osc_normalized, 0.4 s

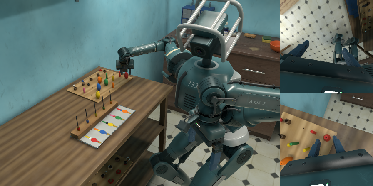R 226 -602 60, -16 -47 -87, -95 31 1, 42. L 270 379 281, 0 0 -100, 0 -100 0, 110. Base. Camera 611 828 822, -27 -80 -53, -94 33 -2

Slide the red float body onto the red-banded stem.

[-0.023, -0.063, -0.119, 0.000, 0.000, 0.000, 0.24, 0.000, 0.000, 0.000, 0.000, 0.000, 0.000, -1.00, 0.000, 0.000, 0.000]
